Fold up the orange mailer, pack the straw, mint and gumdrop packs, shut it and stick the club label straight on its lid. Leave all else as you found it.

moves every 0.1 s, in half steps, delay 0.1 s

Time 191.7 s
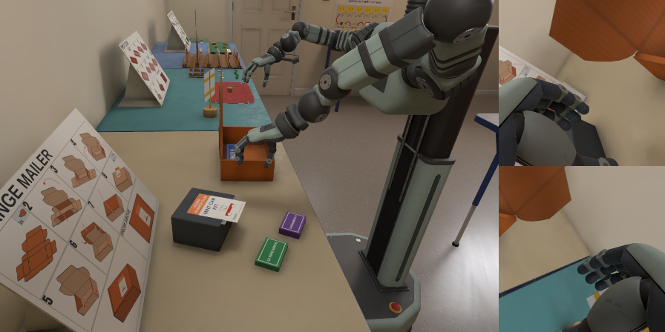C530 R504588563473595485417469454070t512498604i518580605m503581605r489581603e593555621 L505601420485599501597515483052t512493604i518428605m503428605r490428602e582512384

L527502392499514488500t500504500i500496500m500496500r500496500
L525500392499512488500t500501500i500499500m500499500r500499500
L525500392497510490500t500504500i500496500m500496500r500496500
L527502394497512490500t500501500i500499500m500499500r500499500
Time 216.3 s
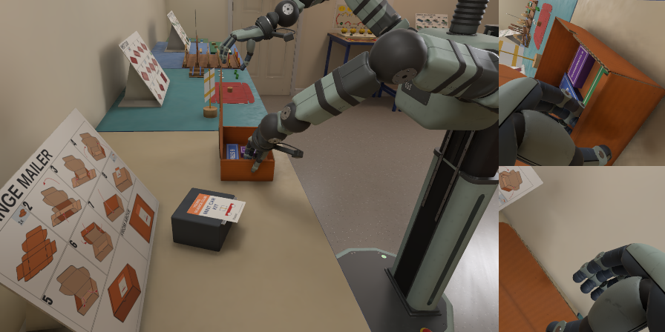C530 R481556484465593489411463472041t513512605i518566606m503564606r490564603e569500546 L505618453474596507504508400023t513479604i517443605m503443605r490444602e563529395

R474546502t500504500i500494500m500496500r500496500 Lt500496500i500505500m500505500
R494548501t500505500 Lt500499500i500501500m500501500
R504532500t500505500 Lt500494498i500504499m500502499
Rt500505499i500496499m500498499 Lt501487496i500508498m500504499
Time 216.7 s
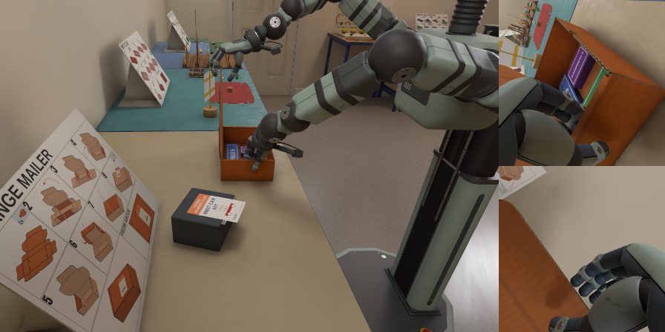C530 R479564484465593489412463472032t513516605i518561606m503561606r490561603e565505545 L505618453474596507504508400016t513475604i517447605m503446605r490446603e563529395

Rt500502500i500500499m500500499 Lt501481493i500511496m500506498r500503500
Rt500502500i500497500m500498500r500497500 Lt501489497i500507498m500503499r500505500
Rt500504500i500496500m500496500r500494500 Lt501489496i500508497m500503499
Rt500505500r500494500 Lr500504499
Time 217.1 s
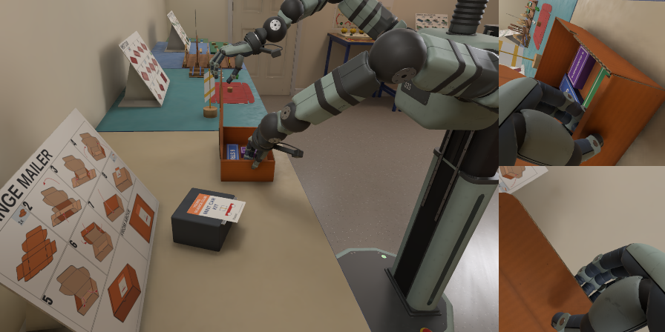C530 R479564484464593489412463472025t513520605i518557605m503558605r490558603e565505545 L505618453474596507504508400006t513468602i518450604m503449604r490449603e563529395

Rt500505500i500495500m500495500r500494500 Lt501488496i499510497m500504499r500504498
Rt500504500i500496500m500496500r500494500
Rt500504500i500496500m500496500r500494500 Lt501487495m500504499
Rt500505500i500495500m500496500r500494499 Lt501486494i500510496m500505498r500503499
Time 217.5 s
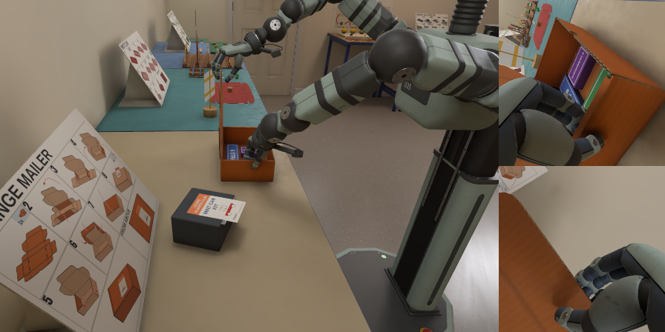C530 R479564484464593489412463472015t513525605i518552605m503553605r490551603e565505545 L505618453474596507504508400005t513468603i517451605m503450604r490450602e563529395

Rt500505500i500495500m500496500r500494499
Rt500505500i500495500m500496500r500494500
Rt500505500i500495500m500495500
Rt500505500i500494500m500495500r500497500
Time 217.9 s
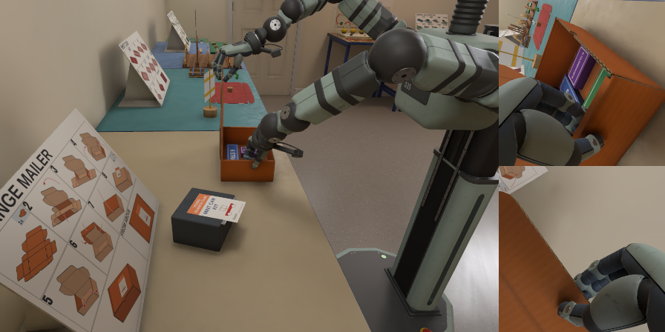C530 R479564484464593489412463472004t513531605i518547606m503548605r489544602e565505545 L505618453474596507504508400005t513468603i518451605m503450604r489450602e563529395

Rt500501499i500499499m500495500
R502500500t500503499i500496499m500499500r500498500
Rt500511496i499493497m500499499r500497500
Rt501517494i499489496m500498498
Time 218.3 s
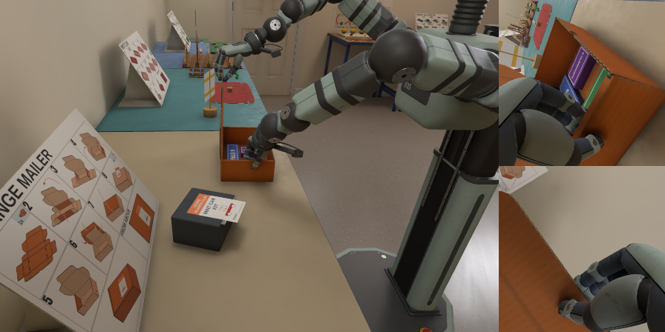C530 R479564484465593489412463472000t513533604i517546606m503544605r489541603e565505545 L505618453474596507504508400005t513468603i518451605m503450604r489450602e563529395

Rt502521491i499486494m500496498
R506498501500500502500r501496498
R526500502497500508500e502506520
R546504504495500516500t501519492m501497498
R556510505494500522500
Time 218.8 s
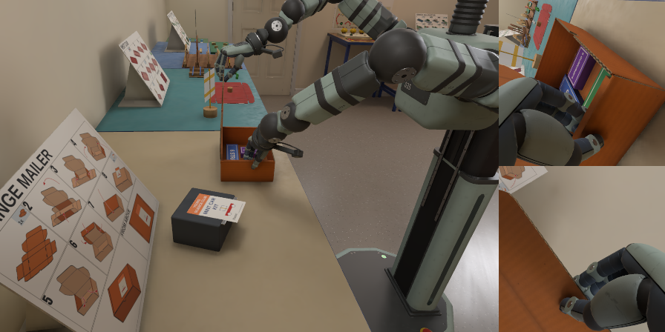C530 R482565484461591488413459472000t514534604i519545606m503543604r490540602e567505549 L505618453474596507504508400005t513468603i518451605m503450604r489450602e563529395

R554518505492500523500
R540524501490498527500
R524530500489498529500
R508536499491500529500
